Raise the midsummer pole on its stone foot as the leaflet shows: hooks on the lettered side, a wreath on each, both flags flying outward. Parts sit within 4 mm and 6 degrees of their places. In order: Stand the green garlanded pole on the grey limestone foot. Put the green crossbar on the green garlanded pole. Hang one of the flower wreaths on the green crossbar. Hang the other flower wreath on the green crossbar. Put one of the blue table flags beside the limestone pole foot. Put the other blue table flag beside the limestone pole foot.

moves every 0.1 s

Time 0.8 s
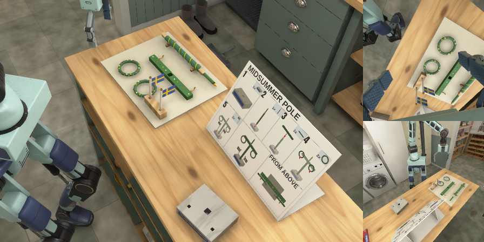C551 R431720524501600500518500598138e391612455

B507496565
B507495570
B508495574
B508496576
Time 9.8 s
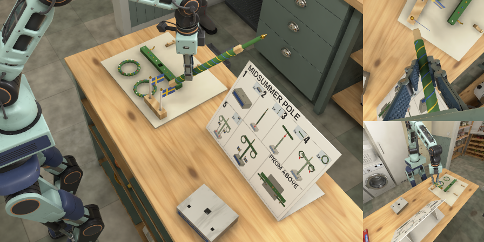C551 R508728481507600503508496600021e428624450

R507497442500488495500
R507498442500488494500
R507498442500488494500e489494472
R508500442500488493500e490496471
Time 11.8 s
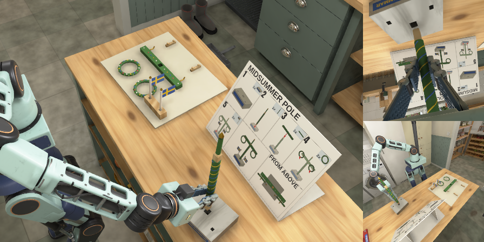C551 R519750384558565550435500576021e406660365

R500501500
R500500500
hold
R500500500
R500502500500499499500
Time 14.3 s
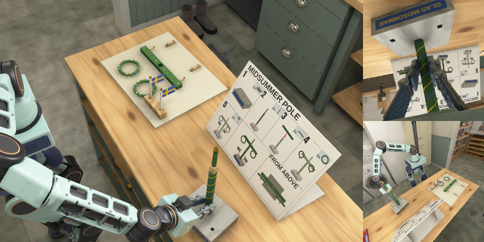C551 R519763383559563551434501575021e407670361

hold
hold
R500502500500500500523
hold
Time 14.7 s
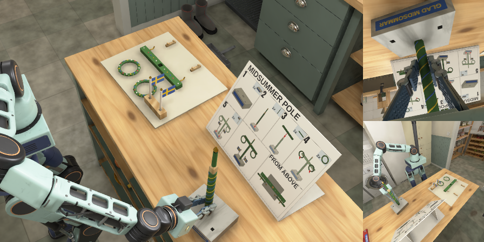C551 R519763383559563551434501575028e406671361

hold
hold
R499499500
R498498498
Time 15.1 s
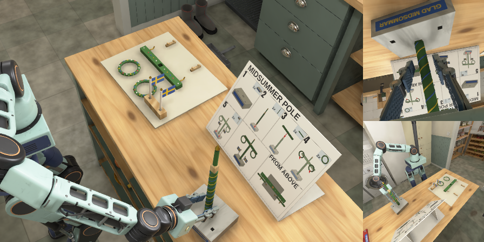C551 R519763383559563551434501575044e406671361

R496495496
R490490494499501501500
R484484494498502503500
R478478499496505506500
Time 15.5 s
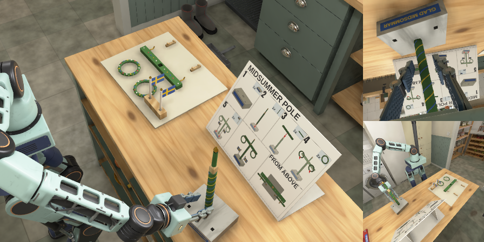C551 R514757381558566548436501577044e403665362

R473476507493508510500
R471476521491511514500
R471478534490514516500
R475482544491515517500
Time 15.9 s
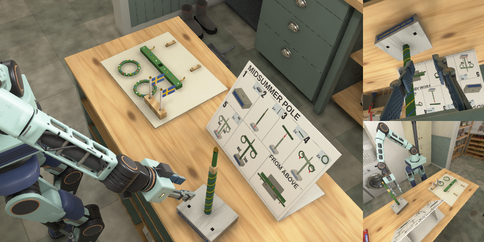C551 R501747391550582528451501587044e400636380

R479484551492515517500
R483486555493515516500e517458582
R486488555495515514500e510472569
R488489555496515513500e507481562
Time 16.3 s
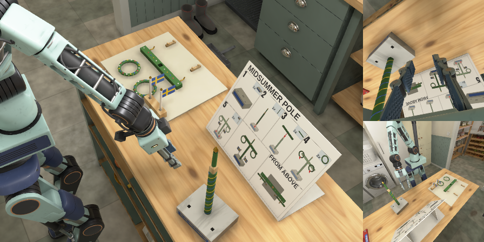C551 R494742415536593510473500596044e406617414

R490490555497514512500
R492490556498514511500
R493491556499515510500
R494492559500516509500
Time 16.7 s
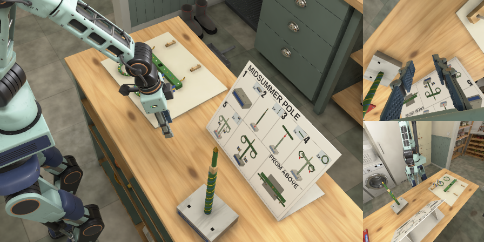C551 R491737440522597501495500600044e407613434

R495493559500516508500
R496494558500515507500
R497495559501515506500
R499497559502516505500
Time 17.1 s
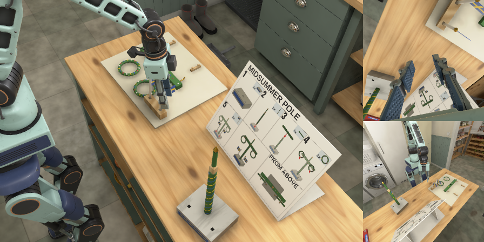C551 R489735466513599497518501598044e411614444

R499498559502516504500
R500500559502515504500
R501502558502515504500
R502506558502515504500
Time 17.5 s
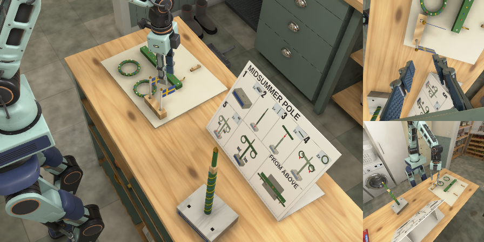C551 R489735492506600497541501591044e419619455

R502510558503515504500
R502516557504515504500
R503521553504515505500
R502529549504516505500
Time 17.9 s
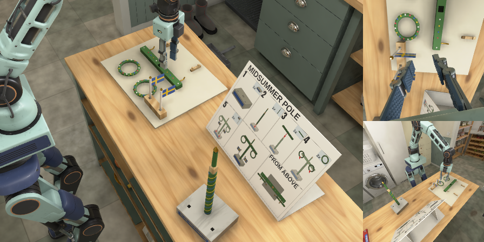C551 R490741513499600500558501581044e429629467

R502535544505515504500
R501539534506514504500
R499540525506513504500e520525509
R498538518506511503500e518522504
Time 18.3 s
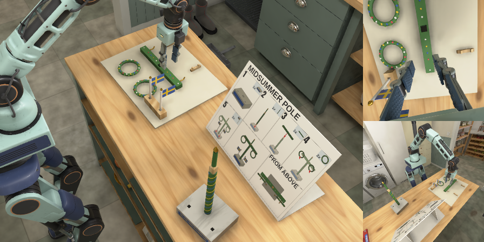C551 R490758529492599508575501566044e439642476

R499531512505509502500
R499521507504506501500
R500513503503504501500
R500506501
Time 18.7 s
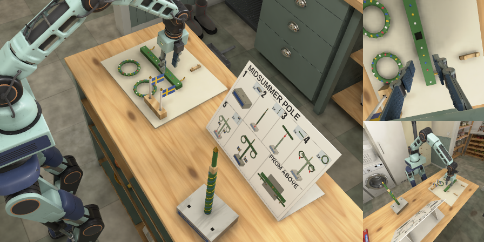C551 R490768533490598514581500558044e443648477

hold
hold
hold
R500503500
R500508501
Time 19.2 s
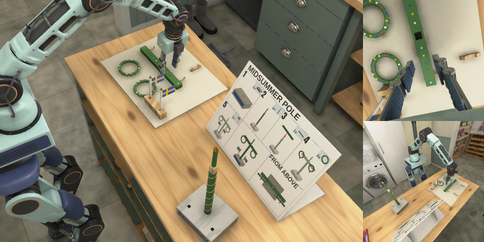C551 R490769533490598515581500558044e443648477

R500513502
R500516503500500499500
R499518503
R498517502
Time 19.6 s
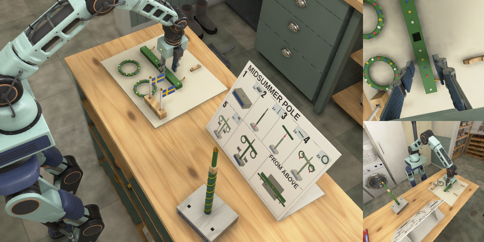C551 R489776535491598515581499558044e445652479

R499512502
R499507501
R499503501
hold
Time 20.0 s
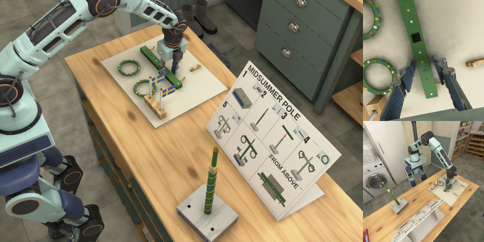C551 R489779535491598515581499558044e446654480

hold
R500500500500500500474
hold
hold
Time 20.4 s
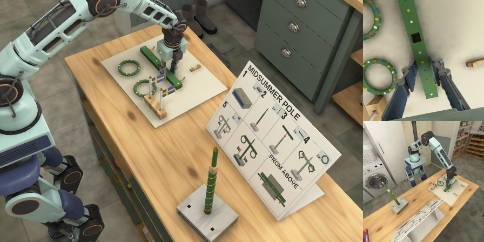C551 R489779535491598515581499558028e446654480

hold
hold
hold
hold
hold
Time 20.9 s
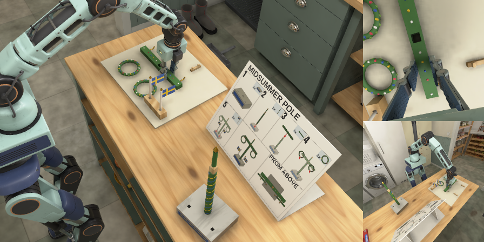C551 R489779535491598515581499558027e446654480

R500497500
R500493500500499500500
R500484498500496500500
R500474496500491501500
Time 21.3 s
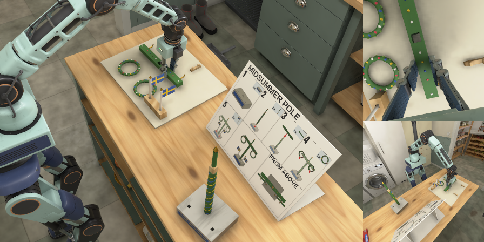C551 R489774535490599514578499562027e445652479

R500462490501484502500
R501454484502478502500
R501449477502473503500
R502449471502470503500
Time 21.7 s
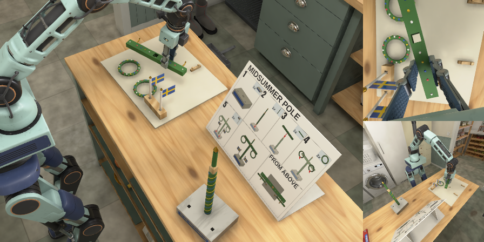C551 R489754526483598511552499585027e443643471

R503451466501469504500
R504452461501468504500e499489475
R504456458500468503500e498490476
R505457455500468503500
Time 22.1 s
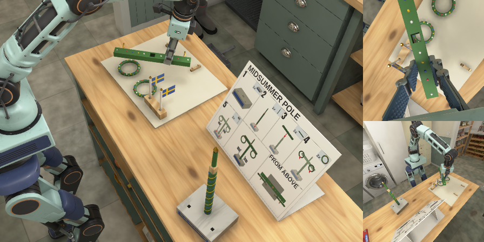C551 R491734509476597502506499600027e441637460

R505460455500469503500
R507461454499469502500
R507461452499468502500
R508463451499468502500
